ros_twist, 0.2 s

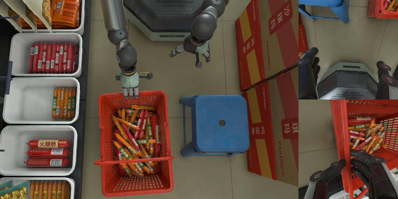R 622 -207 275, 42 2 -91, 91 6 42, 7, tips 0 -13 144, 23 11 146, 0 11 146, -23 11 146. L 483 43 393, 0 0 -100, 0 -100 0, 126, tips 0 76 145, 23 -74 147, 0 -74 147, -23 -74 147. Camera 830 -130 1270, -18 0 -98, 0 100 0

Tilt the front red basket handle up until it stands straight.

right_twist: {linear: {x: 0.045, y: 0.006, z: 0.146}, angular: {x: 0.00, y: -0.27, z: 0.00}}
right_gripper: {position: 0.000}
right_thumb: {thumb_x: 0.000, thumb_y: 0.000, thumb_z: 0.000}
right_index: {index_x: 0.000, index_y: -0.010, index_z: -0.004}
right_middle: {middle_x: 0.000, middle_y: -0.005, middle_z: -0.001}
right_ring: {ring_x: 0.000, ring_y: 0.000, ring_z: 0.000}
left_twist: {linear: {x: 0.000, y: 0.000, z: 0.000}, angular: {x: 0.00, y: 0.00, z: 0.00}}
left_gripper: {position: 0.126}
left_thumb: {thumb_x: 0.000, thumb_y: 0.000, thumb_z: 0.000}
left_index: {index_x: 0.000, index_y: 0.000, index_z: 0.000}
left_middle: {middle_x: 0.000, middle_y: 0.000, middle_z: 0.000}
left_ring: {ring_x: 0.000, ring_y: 0.000, ring_z: 0.000}
